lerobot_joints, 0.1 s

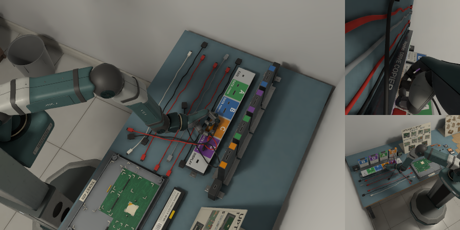R joints 58 79 87 -57 -63, 395 -582 36, -10 -85 -52, 97 -21 14, 7, tips 12 32 106, 18 62 108, 6 45 63. Torso joints 768. Base. Camera -211 -755 1431, 39 23 -89, 38 -92 -7
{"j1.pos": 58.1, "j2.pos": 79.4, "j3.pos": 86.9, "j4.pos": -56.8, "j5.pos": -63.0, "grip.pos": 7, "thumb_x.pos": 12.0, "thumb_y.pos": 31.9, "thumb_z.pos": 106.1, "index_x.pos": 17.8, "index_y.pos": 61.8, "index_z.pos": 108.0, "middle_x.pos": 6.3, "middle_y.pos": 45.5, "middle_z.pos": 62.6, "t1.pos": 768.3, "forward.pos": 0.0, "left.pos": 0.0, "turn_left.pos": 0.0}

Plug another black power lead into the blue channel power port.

{"j1.pos": 58.2, "j2.pos": 79.1, "j3.pos": 86.8, "j4.pos": -55.7, "j5.pos": -62.1, "grip.pos": 0, "thumb_x.pos": 15.5, "thumb_y.pos": 39.4, "thumb_z.pos": 102.6, "index_x.pos": 19.3, "index_y.pos": 52.8, "index_z.pos": 104.0, "middle_x.pos": 6.3, "middle_y.pos": 45.3, "middle_z.pos": 62.6, "t1.pos": 768.1, "forward.pos": 0.0, "left.pos": 0.0, "turn_left.pos": 0.0}
